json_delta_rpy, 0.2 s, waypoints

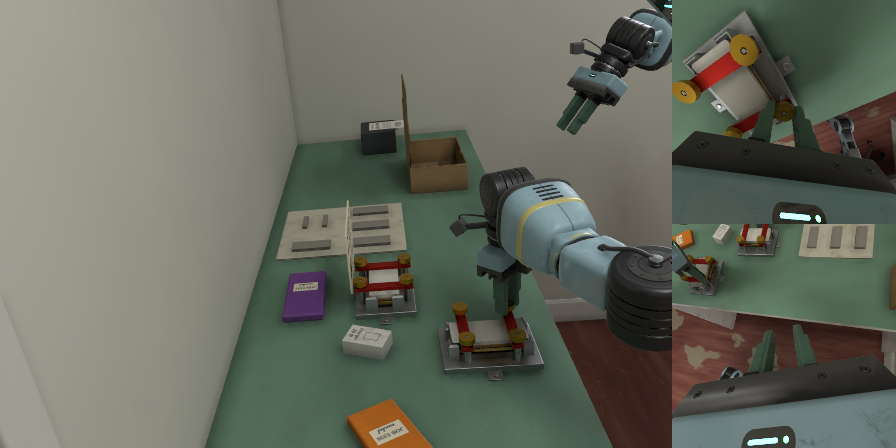R 444 -249 1068, 54 36 -76, 57 -82 0, 26. L 543 158 885, 0 0 -100, -46 -89 0, 26. Base. Camera 490 1109 1506, 31 -85 -43, -95 -29 -11

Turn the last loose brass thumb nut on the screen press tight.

{"right": {"position": {"x": 0.1, "y": -0.2, "z": -0.2}}, "left": {"position": {"x": 0.6, "y": -0.7, "z": 0.5}, "rotation": {"roll": -0.3, "pitch": -0.4, "yaw": -28.2}, "grip": 0.13}, "base": {"forward": -0.1, "left": 0.0, "turn_left": 0.0}}
